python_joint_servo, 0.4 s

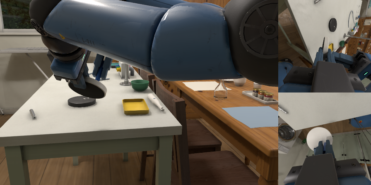R joints 0 32 75 30 -101 72, 633 -109 151, 6 48 -87, -90 -35 -26, 11. L joints -13 25 76 39 -69 21, 650 -51 144, 33 -68 -65, 5 -67 74, 15. Torso joints 765. Camera 287 417 266, 39 -88 -26, -91 -41 0
right.servo_j([0.002, 0.560, 1.303, 0.516, -1.766, 1.265])
right.gripper.move(0.011)
left.servo_j([-0.226, 0.438, 1.321, 0.685, -1.212, 0.368])
left.gripper.move(0.015)
torso.move(0.765)

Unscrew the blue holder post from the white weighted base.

right.servo_j([0.059, 0.461, 1.388, 0.688, -1.625, 0.340])
right.gripper.move(0.000)
left.servo_j([-0.223, 0.432, 1.331, 0.693, -1.208, 0.372])
left.gripper.move(0.000)
